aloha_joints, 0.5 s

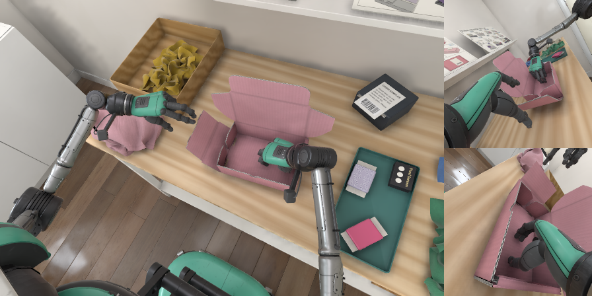R joints 46 23 -36 78 67 -73 -65, 557 -82 18, 15 1 -99, 6 100 1, 45, tips 15 17 125, 23 77 125, 6 77 125, -10 40 66, -21 39 60. L joints 24 41 -5 98 101 -68 -59, 518 196 156, 22 -49 -85, -33 78 -53, 87, tips 15 5 124, 23 -95 127, 6 -98 125, -10 -40 66, -21 -39 60. Torso joints 231. Base. Camera 273 -211 776, 31 36 -88, 46 -87 -19
[0.420, 0.712, -0.091, 1.707, 1.758, -1.190, -1.036, 0.90, 0.015, 0.005, 0.124, 0.023, -0.095, 0.127, 0.006, -0.098, 0.125, -0.010, -0.040, 0.066, -0.021, -0.039, 0.060, 0.795, 0.399, -0.624, 1.356, 1.176, -1.281, -1.134, 0.47, 0.015, 0.017, 0.125, 0.023, 0.077, 0.125, 0.006, 0.077, 0.125, -0.010, 0.040, 0.066, -0.021, 0.039, 0.060, 0.231, 0.000, 0.000, 0.000]

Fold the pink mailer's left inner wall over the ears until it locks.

[0.398, 0.729, -0.069, 1.642, 1.784, -1.236, -1.120, 0.85, 0.015, 0.000, 0.126, 0.024, -0.101, 0.125, 0.006, -0.092, 0.125, -0.010, -0.040, 0.066, -0.021, -0.039, 0.060, 0.783, 0.392, -0.622, 1.323, 1.186, -1.263, -1.165, 0.45, 0.019, 0.020, 0.124, 0.024, 0.078, 0.125, 0.006, 0.077, 0.125, -0.010, 0.040, 0.066, -0.021, 0.039, 0.060, 0.230, 0.000, 0.000, 0.000]
